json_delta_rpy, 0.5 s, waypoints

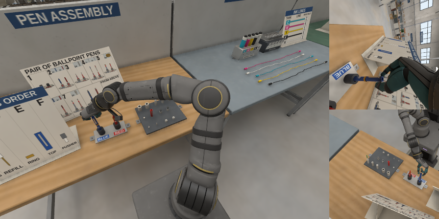R 492 238 138, 49 8 -87, 0 100 9, 10, tips 13 23 104, 13 55 105, 5 37 61. Base. Camera 11 124 614, 60 -29 -74, -44 -90 0

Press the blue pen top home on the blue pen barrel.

{"arm": {"position": {"x": 0.0, "y": -0.4, "z": 18.3}, "grip": 0.13, "thumb": {"thumb_x": 0.1, "thumb_y": -0.4, "thumb_z": 0.0}, "index": {"index_x": -0.1, "index_y": 0.6, "index_z": 0.0}, "middle": {"middle_x": 0.0, "middle_y": 0.0, "middle_z": 1.0}}}
